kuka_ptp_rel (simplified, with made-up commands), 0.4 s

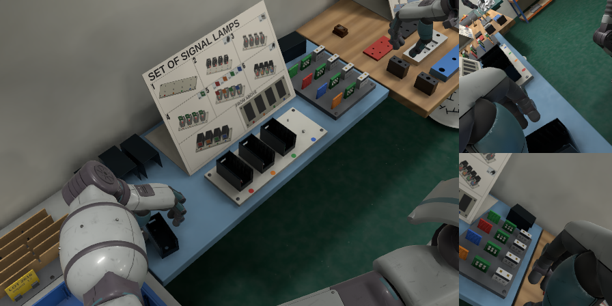R joints 65 99 -47 134 61 -51 51, 540 -429 189, 0 1 -100, 100 -1 0, 27, tips 22 34 153, 29 81 154, 6 81 154. L joints 103 67 -88 93 122 -72 -85, 643 372 75, 1 0 -100, 20 98 0, 61, tips 21 -17 153, 30 -98 155, 5 -99 154. Torso joints 440. Base. Camera 62 722 1173, 44 -44 -78, -71 -71 0

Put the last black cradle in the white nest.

R: PTP_REL {A1 -0.01, A2 0.09, A3 -0.06, A4 -0.01, A5 0.02, A6 0.14, A7 -0.02}
L: PTP_REL {A1 -1.46, A2 -0.44, A3 0.04, A4 -0.61, A5 -0.38, A6 1.00, A7 -0.87}
L: GRIP(61.1)
